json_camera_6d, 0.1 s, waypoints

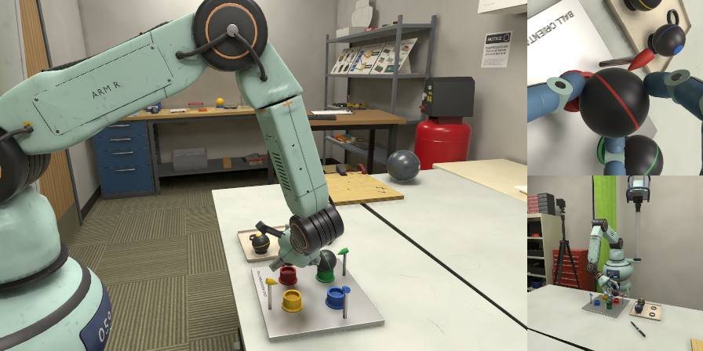R 66 194 843, -11 41 91, 78 -53 33, 49, tips 0 -34 146, 29 16 146, -26 15 146. Base. Camera 522, -2 -96 -29
{"arm": {"position": [0.066, 0.194, 0.843], "rotation": [-0.612, -0.746, 0.262, 0.782, -0.525, 0.335], "gripper": 0.049, "thumb": [0.000, -0.034, 0.146], "index": [0.029, 0.016, 0.146], "middle": [-0.026, 0.015, 0.146]}, "base": [0.000, 0.000, 0.000]}

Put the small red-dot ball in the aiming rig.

{"arm": {"position": [0.065, 0.196, 0.846], "rotation": [-0.613, -0.745, 0.263, 0.782, -0.526, 0.335], "gripper": 0.034, "thumb": [0.000, -0.025, 0.144], "index": [0.019, 0.010, 0.143], "middle": [-0.017, 0.008, 0.143]}, "base": [0.000, 0.000, 0.000]}
